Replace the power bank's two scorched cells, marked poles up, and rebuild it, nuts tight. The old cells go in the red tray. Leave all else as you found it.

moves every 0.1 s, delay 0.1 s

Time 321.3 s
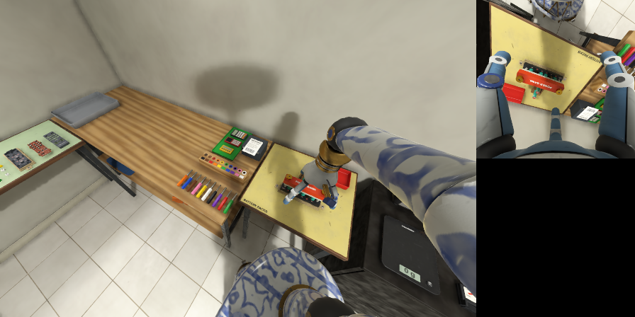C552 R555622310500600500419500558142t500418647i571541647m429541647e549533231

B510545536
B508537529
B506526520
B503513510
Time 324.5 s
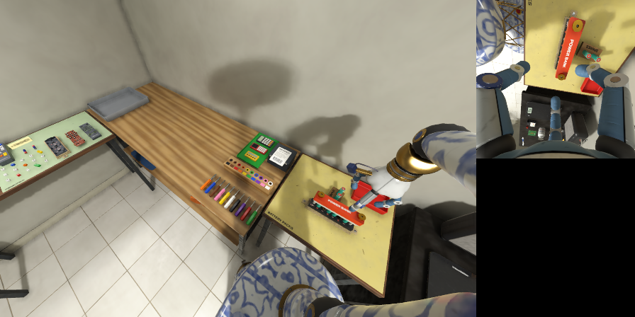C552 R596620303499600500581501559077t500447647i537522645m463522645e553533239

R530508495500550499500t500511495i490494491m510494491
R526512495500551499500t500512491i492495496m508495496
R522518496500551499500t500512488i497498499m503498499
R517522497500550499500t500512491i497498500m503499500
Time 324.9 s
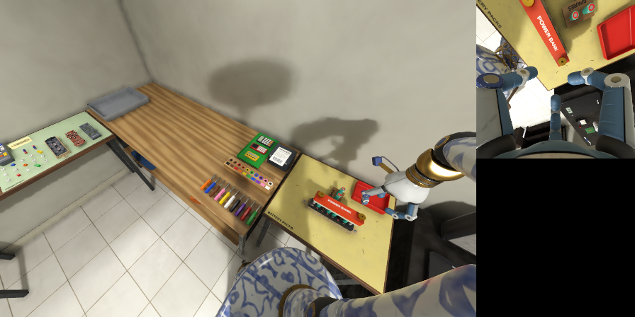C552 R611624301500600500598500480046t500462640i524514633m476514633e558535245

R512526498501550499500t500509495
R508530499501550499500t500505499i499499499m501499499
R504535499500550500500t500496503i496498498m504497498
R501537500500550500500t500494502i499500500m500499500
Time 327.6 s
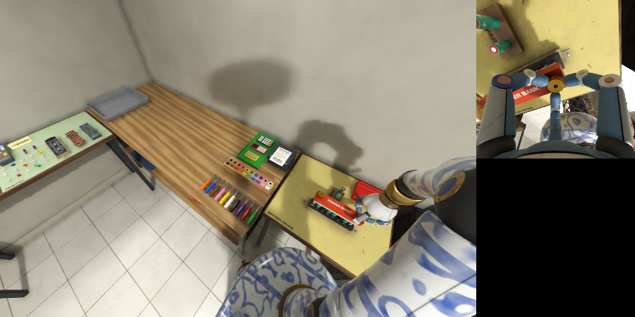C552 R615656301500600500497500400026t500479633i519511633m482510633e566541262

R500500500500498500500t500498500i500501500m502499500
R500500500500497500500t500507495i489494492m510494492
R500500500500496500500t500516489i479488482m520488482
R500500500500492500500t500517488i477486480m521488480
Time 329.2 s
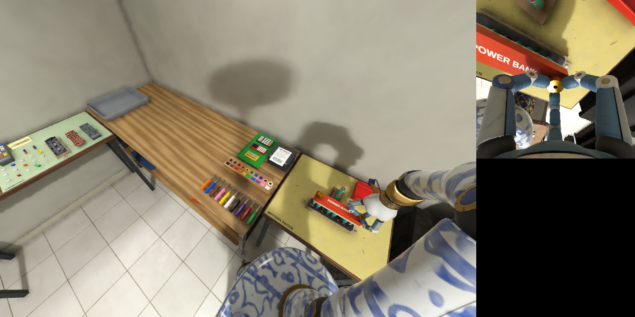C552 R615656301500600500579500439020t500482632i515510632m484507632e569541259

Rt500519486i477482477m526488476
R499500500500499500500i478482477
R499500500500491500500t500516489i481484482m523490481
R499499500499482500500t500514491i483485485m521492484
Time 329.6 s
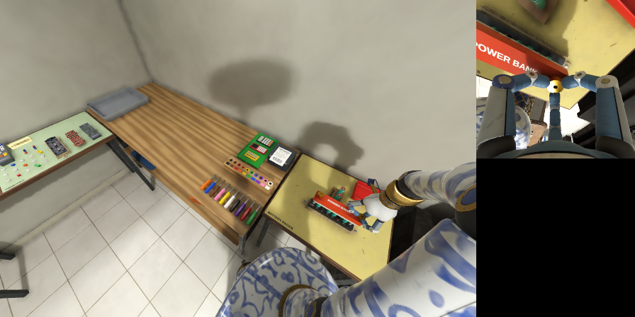C552 R615656301500600500581500441020t500482632i515510632m485507632e569541259

R499499501499472500500t500512492i485485486m520493486
R499500501500464500500t500511493i486486488m518494487
R499500500500455500500i487486488
R499500500500447500500t500510494i488487489m517495489
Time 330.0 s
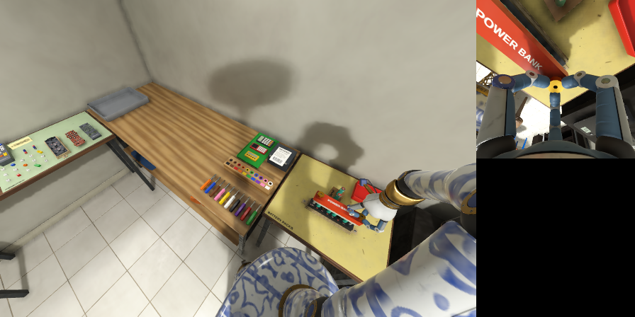C552 R615656301500600500595500468020t500482632i515510632m485508632e570541258

R499500501500443500500m516495489
R499500501499442500500t500509494
R499500500499442500500i488488490
R498500500499442500500
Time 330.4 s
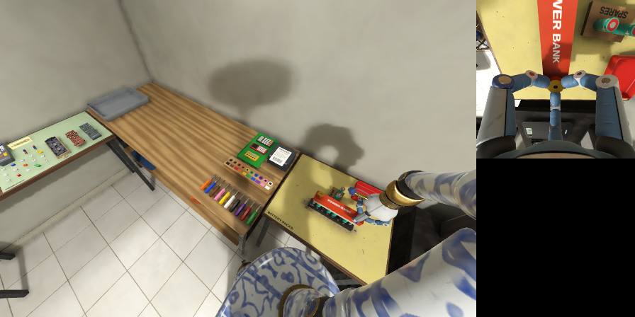C552 R615656301500600500586500551020t500482632i516509632m485508632e572541255

R498500500500442500500i489488490m515495490
R498500500500443500500t500509495
R499500500499442500500
R499500500499442500500
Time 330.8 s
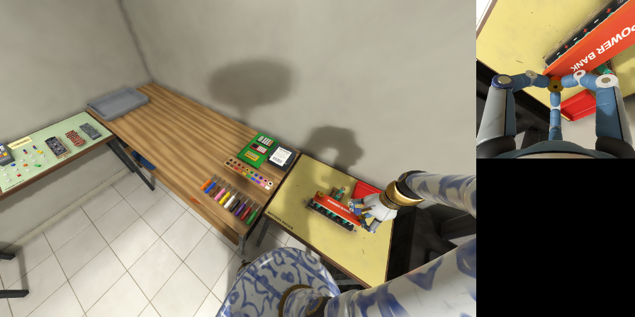C552 R615656301500600501520499598020t500481632i516509632m485508632e575541253

R499500500499442500500
R499500500500442500500
R499500500500443500500
R500500500500442500500
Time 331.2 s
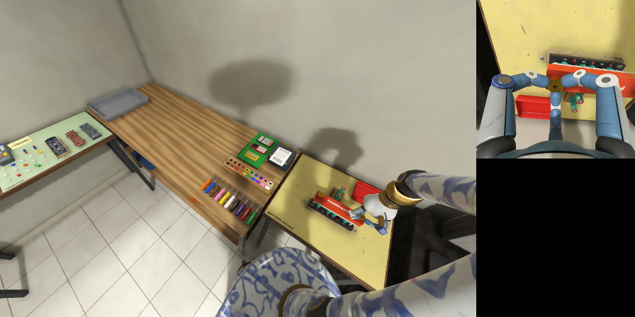C552 R615656301500600500440500580020t500481632i517508632m486508632e578541250

R500500500499442500500
R500500499499443500500
R500500499500443500500
R500500499500442501500i488490490m513495490
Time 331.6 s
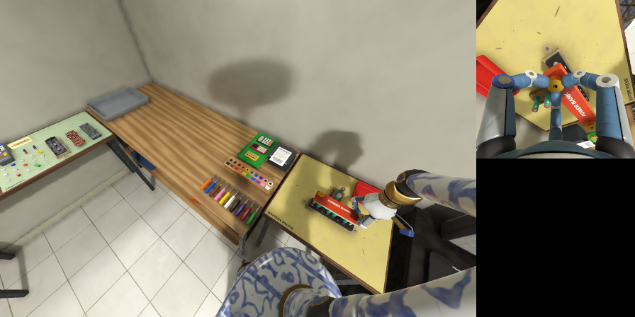C552 R615656301500600500400500509020t500481632i517508632m486508632e581542247

R500500499500442500500
R500500499500446500500
R500500500500466500500
R501500500500487500500
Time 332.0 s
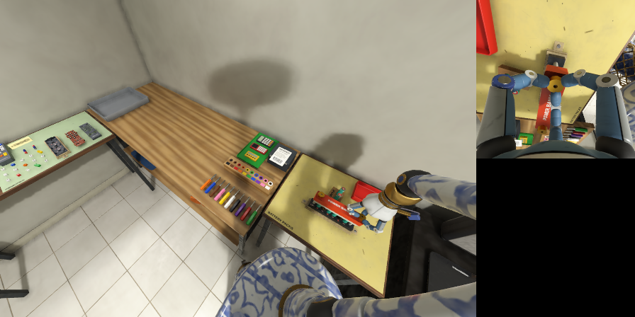C552 R614656301500600500425500433020t500481632i517508632m486508632e585543244

hold
Rt500506497i491492494m509496495
R500500500500500501500t500504498i493494496m507497496
R500500500500499501500t500502499i498498499m502499499
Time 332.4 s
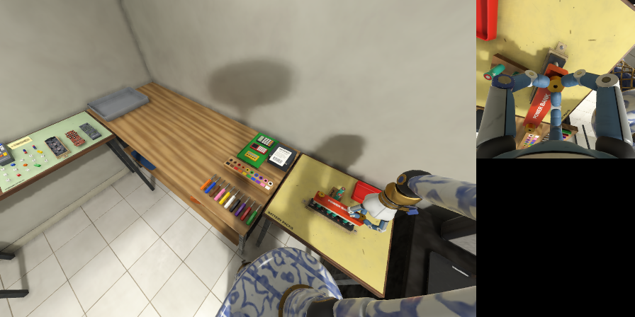C552 R615656301501600500434500425020t500481632i517508632m486509632e586543243

Rt500499500i500501500m500501500
R500500500500506500500t500499500i501501500m499501500
R500501500500517500500t500498500i501500500m499501500
R500501500500535500500t500498500i502500500m498501500
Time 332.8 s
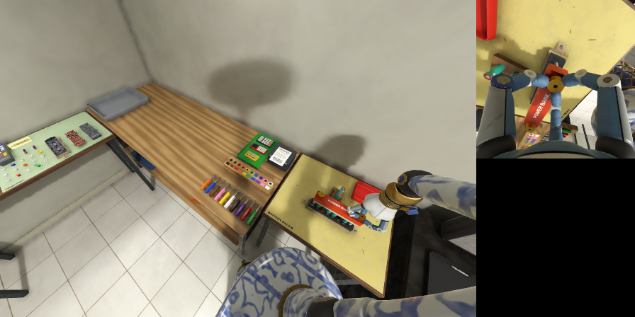C552 R615656301500600500432500427023t500480632i518509633m485509632e586543243

R500500500500550500500t500497499i503501499m497501499
R500499500500556500500i502501499
R500499500500557500500t500499500i501501500m497501500
R500500500500557500500i500501501m498501501
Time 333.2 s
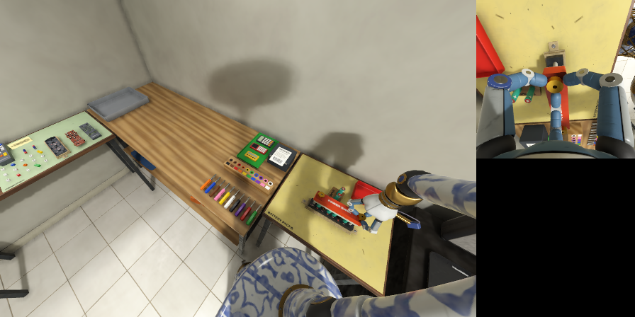C552 R615656301500600500402500482029t500477632i521510632m482510632e582542246

R500500500500558500500m498501501
R500500500500558500500i499501500
R500500500500557500500
R500499500500557500500
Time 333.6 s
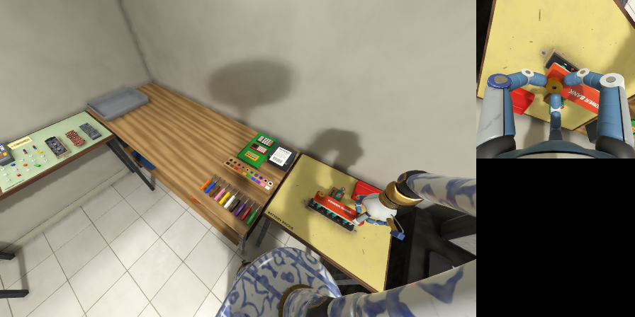C552 R615656301500600500421500561031t500476632i521511633m480511632e579541250

R500499500500558500500
R500500500500557500500
R500500500500557500500
R500500500500558500500
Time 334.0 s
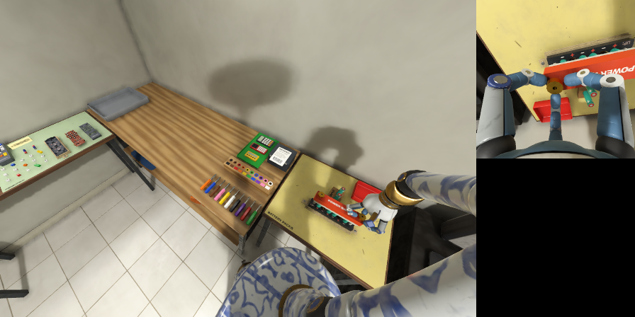C552 R615656301500600500491500600031t500476632i520511633m480512632e576541252

R500500500500558500500
R500500500500558500500
R500500500500558500500
R500499500501558500500
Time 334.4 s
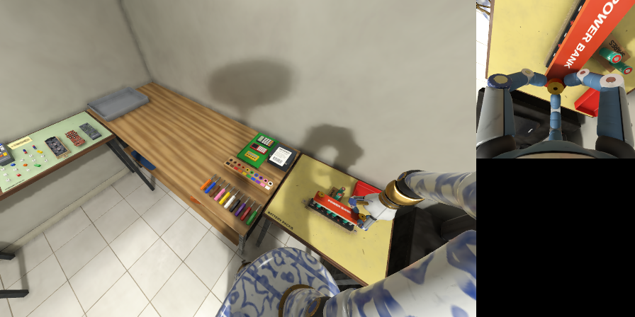C552 R615656301500600500568500573031t500476632i520511632m480512632e573541255

R500500500500557499500
R500500500500557500500
R500500500500557500500
R500500499500558500500
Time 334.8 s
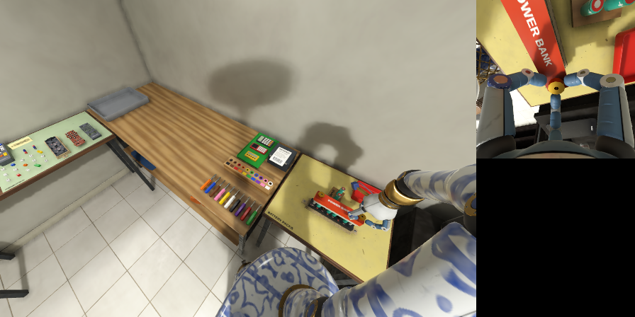C552 R615656301500600500600500509031t500476632i520511632m480512632e570541258

R500500500500557500500
R500500500500557499500
R500499500500557499500
R500499500501558500500
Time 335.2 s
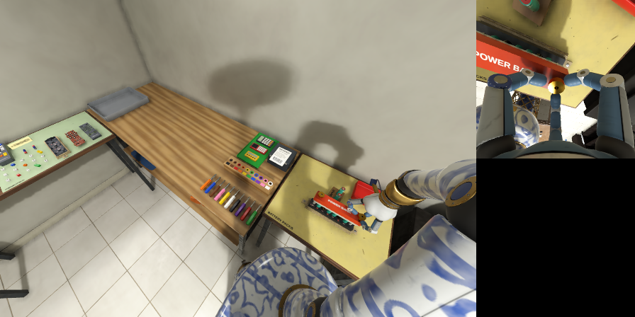C552 R615656301500600500566500425031t500476632i520511632m480512632e567541261

R500500500501554500500
R500500500500534500500
R500500500500513500500
hold
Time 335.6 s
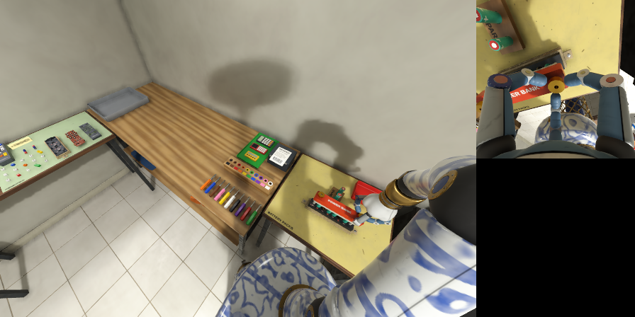C552 R615656301500600500501500400031t500476632i520511632m480512632e565541263

hold
R500500500500498500500t500503500i498499500m502499500
R500499500500497500500t500505500i496498500m504498500
R500499500500496500500i496498500
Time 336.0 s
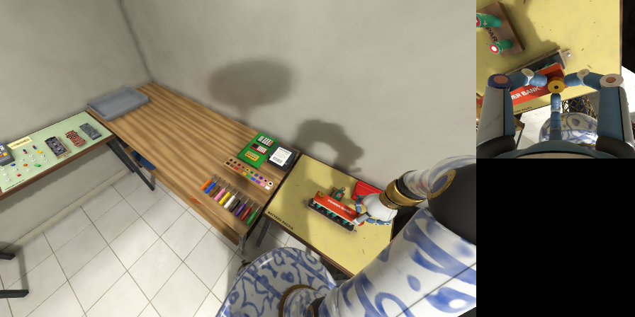C552 R615656301500600500500500400030t500477632i520511632m480512633e565541263

R500500500500495500500t500504500i496498500m504497500
R500500500499494500500t500499500i500500499m504497500
R499500500499489500500i499499499m501500500
R499500500500471500500t500502498i496497497m504499497
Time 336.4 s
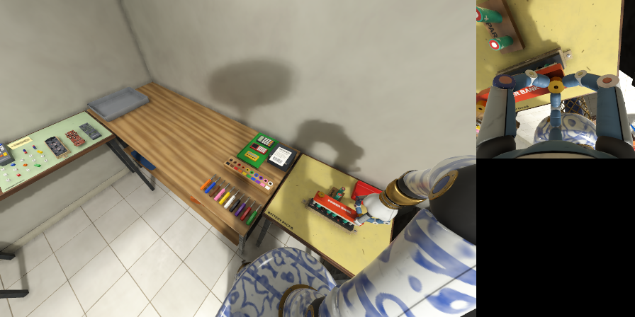C552 R615656301500600500505500400023t500481633i517510633m484509633e565541263

R500500500500453500500t500505497i492495495m506497495
R500500500500445500500t500504498i493495496m505498496
R500500500500443500500m505497497
R500499500500442500500t500504499i493494496m506497497
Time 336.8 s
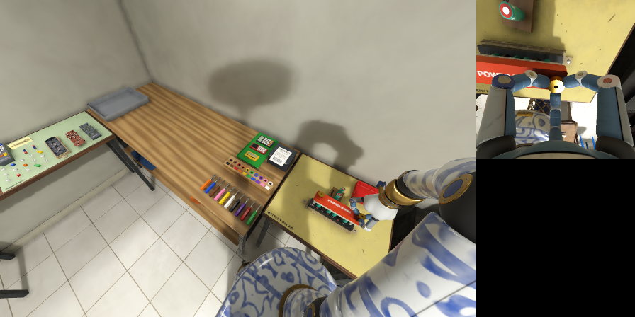C552 R614656301500600500560500420021t500481631i516511632m485508632e567541261

R500499501500442500500t500504498i492493495m507497496
R499500501500442500500t500505497i491493494m508497495
R499500501500442500500i492492494
R499500501499442500500
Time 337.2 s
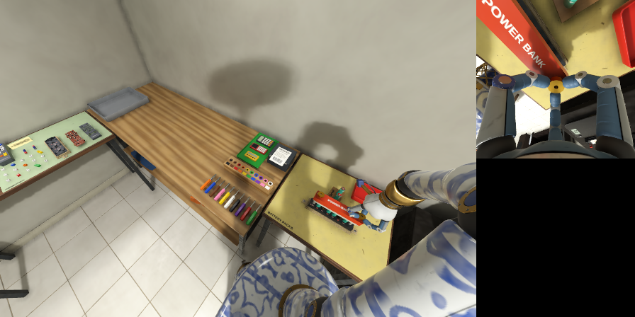C552 R615656301500600500600500491021t500482632i516511632m485508632e570541258

R499500500499443500500
R499500500499442500500
R499500501500442500500e509500491
R498500501500443500500
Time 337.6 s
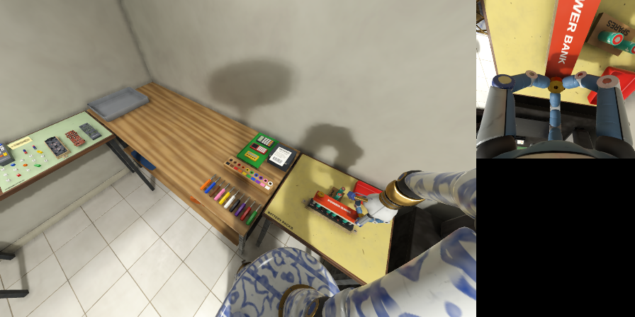C552 R615656301500600500573500568021t500482631i516511632m485508632e572540255

R498500500499442500500
R498500500499442500500
R499500501499442500500
R499500500499443500500
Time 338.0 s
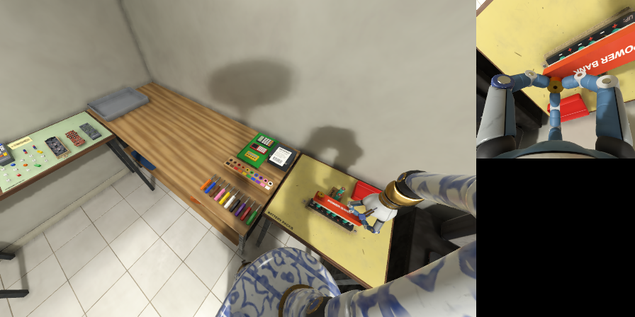C552 R615656301500600500498500600021t500481632i515511632m484508632e575541252

R499500500500443500500
R499500500500442501500
R499500500500442500500
R500500500500443500500
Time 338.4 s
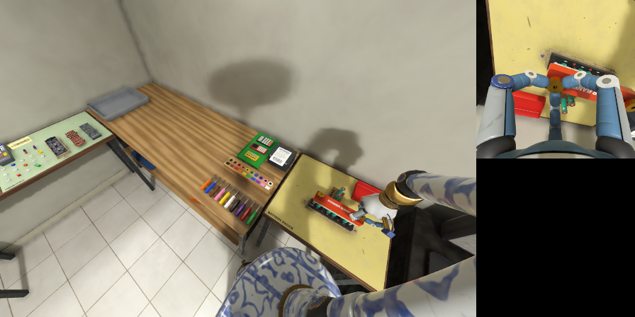C552 R615656301500600500425500566021t500481632i515510632m485508631e579541250

R500500499500443500500
R500500500500442500500
R500500499500442500500
R500500500500443500500t500506497i493493495m508498496
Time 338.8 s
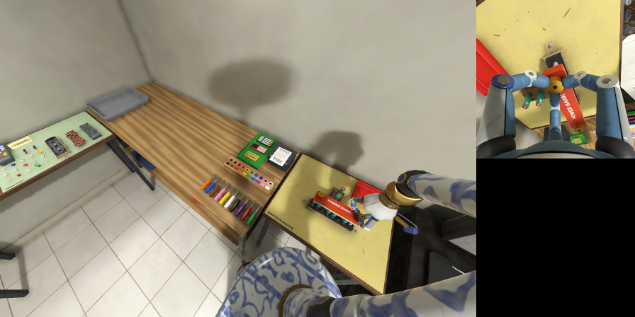C552 R614656301500600500401500488021t500481632i516510632m485508631e582542247

R500500500500446500500
R500500500500465500500
hold
R500500500500498500500t500505497i494493496m506499497
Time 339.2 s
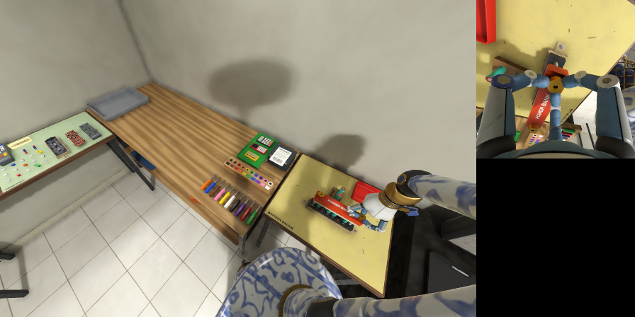C552 R614656301500600500432500426021t500481632i516510632m485508631e586543244

Rt500504498i495494497m505499498
Rt500503499i497496498m504499499
R500500500500499500500t500501499i498499499m501500499
Rt500499500i500500499m500500499
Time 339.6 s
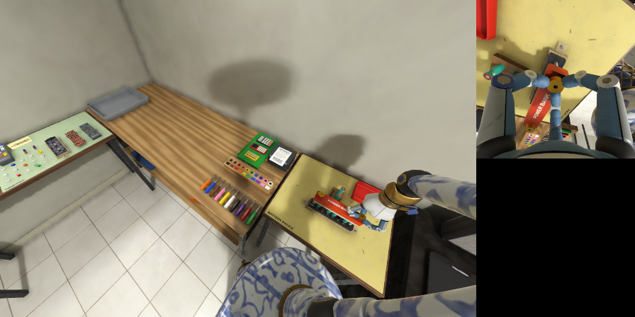C552 R614656301500600500434500425021t500481632i516510632m485508632e586543244

R500500500500506500500t500499500i501500500m499500500
R500500500500518500500t500498500i501500500m499501500
R500500500500535500500t500497500i502501500m498501500
R500500500501549500500m498501500
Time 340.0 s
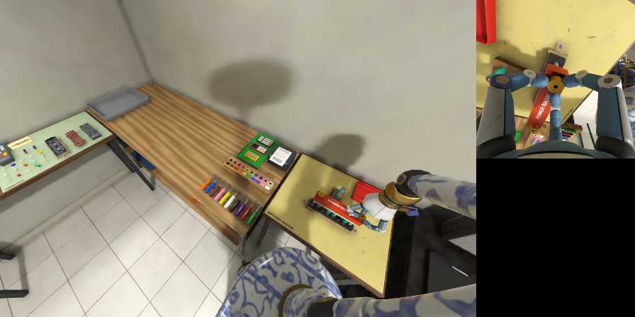C552 R614656301500600500426500432024t500479632i518511632m484509632e585543244

R500500500501556500500m497502500
R500500500500557500500i501500500
R501500500500558500500i501500500
R501499500500558500500t500500501m499501501
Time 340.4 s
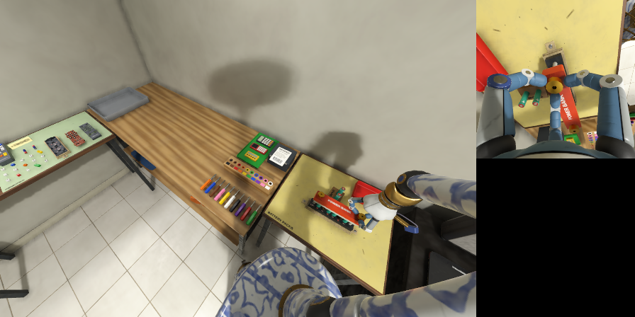C552 R614656301500600500400500502029t500477632i519512632m481510632e581542247

R500499500500557500500
R500500500500557500500
R500500500500558500500
R500499500500558500500
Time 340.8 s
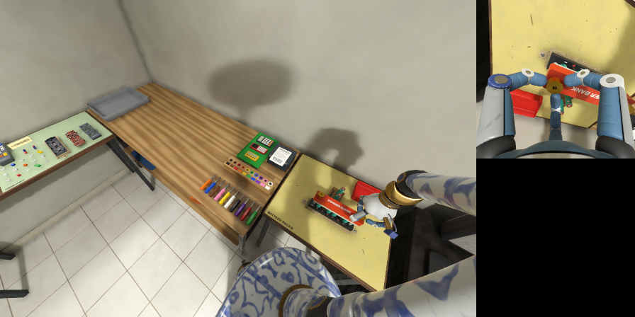C552 R615656301500600500427500568030t500476633i520512632m480511632e578541250

R500499500500558500500
R500500500500557500500
R500500500501558500500
R500500500501558500500
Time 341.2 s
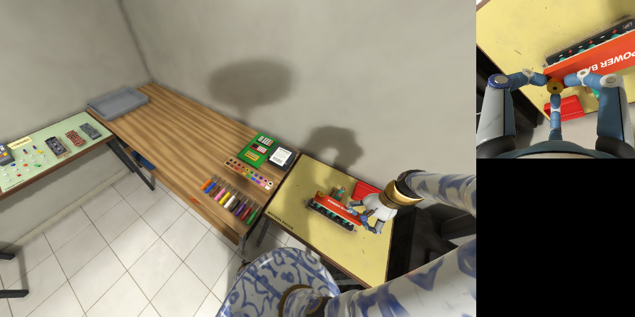C552 R615656301500600500502500600030t500476633i520512632m480511633e575541253

R500500499500557500500
R500500499500557500500
R500500500500558500500
R500499500500558500500
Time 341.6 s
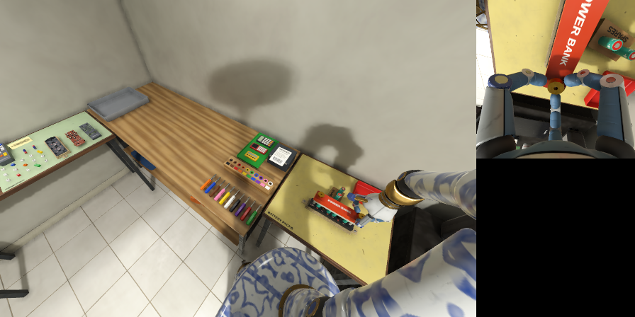C552 R615656301500600500576500566030t500476633i520512632m480511633e572540256

R500499500500557500500
R500500500501557500500
R500500500501558500500
R500500500500558500500
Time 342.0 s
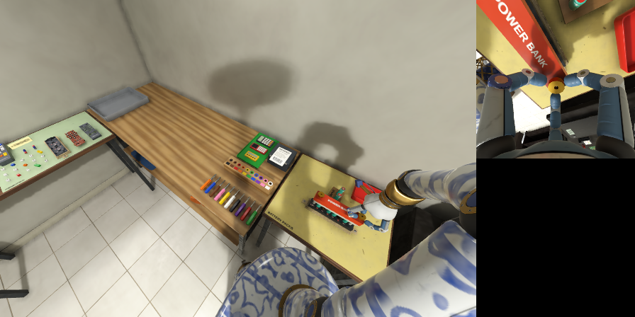C552 R615656301500600500598500478030t500476633i520512632m480511633e569541258

R500500500500558500500
R500500500500558500500
R500499500500558500500
R500499500500554499500e495500503
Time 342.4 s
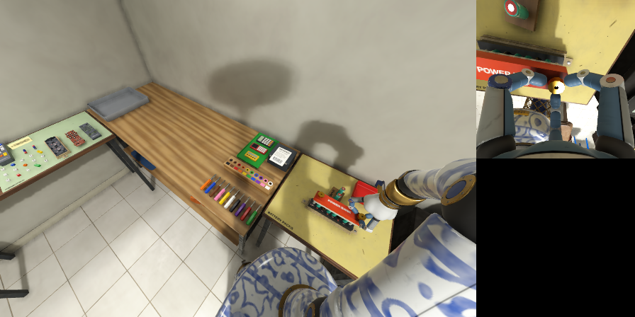C552 R615656301500600500548500412030t500477633i520512632m480511633e567541261

R500500500500534499500
R500500499500513500500
hold
hold
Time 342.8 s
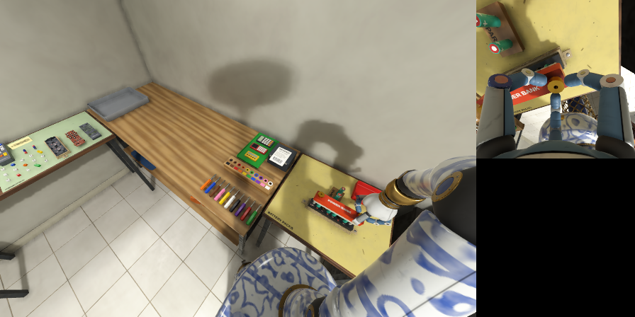C552 R615656301500600500499500400030t500477633i520512632m480511633e565541262

R500500500500498500500t500503500i498498500m503499500
R500500500500496500500t500505500i496497500m504498500
R500500500500496500500t500505500m504498500
R500499500500496500500t500504500i496498500m504497500
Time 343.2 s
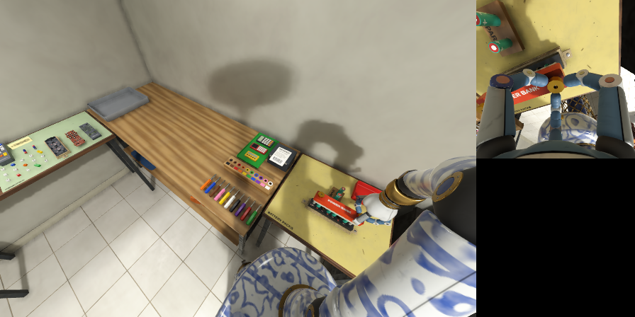C552 R615656301500600500501500400026t500479633i518510632m482510633e566541262

R500499500500494500500t500499500i500501500m504497500
R500500500500488500500t500500499i498499499m502499499
R500500500500471500500t500503497i495496496m505498496
R500500500500453500500t500505497i493495495m506497495
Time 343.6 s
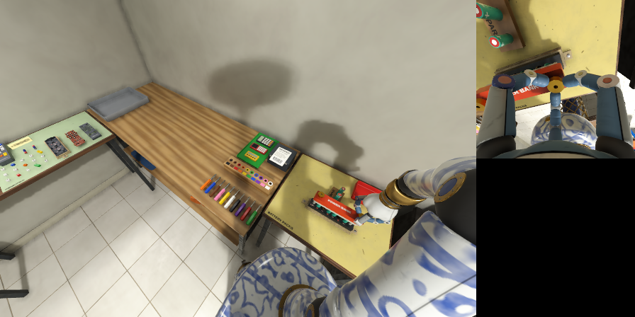C552 R615655301500600500511500401023t500480633i517511633m484508633e566541262

R500500500500444500500i493494495
R500499500500443500500t500505497i493494495m507497495
R499499500500443500500i492494495m508497495
R499499500500442500500t500506497
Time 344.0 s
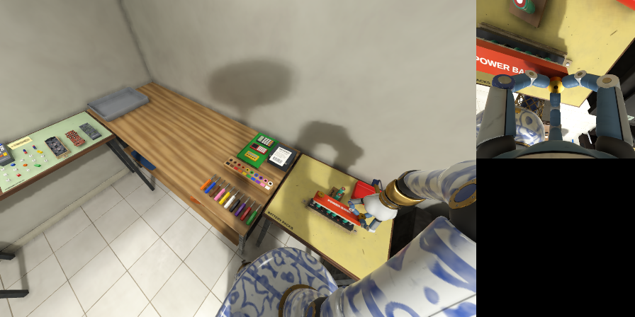C552 R615656301500600500568500427021t500481632i516510632m485508632e568541259

R499499501499442500500t500505497
R500500501499442500500i492493494
R500500501500442500500m508496495
R499500500500443500500
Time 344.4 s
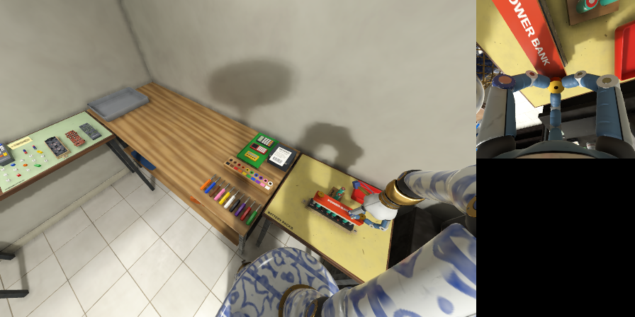C552 R615656301500600500600500502020t500482632i516510632m485509632e571540257

R499499500499442500500
R499499501499442500500
R499500501500442500500
R498500500500442500500
